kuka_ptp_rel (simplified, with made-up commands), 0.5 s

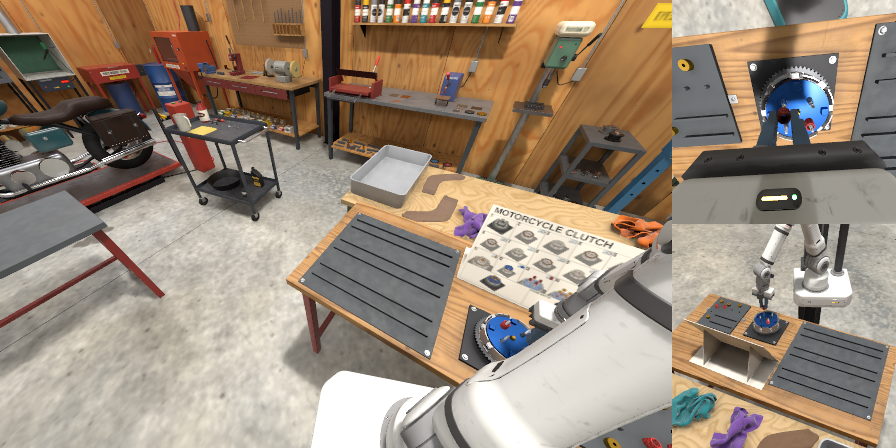R joints 51 15 130 -1 35 -28, 303 -298 988, -1 0 -100, 38 92 0, 18. Torso joints 546. Base. Camera 6 164 1584, 73 12 -68, 17 -99 0

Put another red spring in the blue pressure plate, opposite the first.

PTP_REL {A1 -0.14, A2 4.64, A3 1.12, A4 -0.09, A5 -5.76, A6 0.25}
GRIP(0.0)
